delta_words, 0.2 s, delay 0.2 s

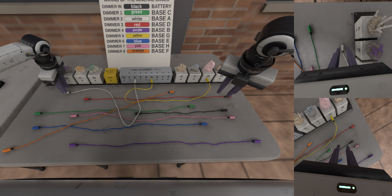R 322 362 308, 18 95 24, 80 0 -60, 26. L -451 466 423, -20 98 8, -10 -11 99, 26. Base. Head 0 53. Camera 510, 0 79 61, 100 0 0

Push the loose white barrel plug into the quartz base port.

R right 0 L left 4 down 27 away 1 tipnear 1 cw 5 tipleft 2 B500500500 E501500
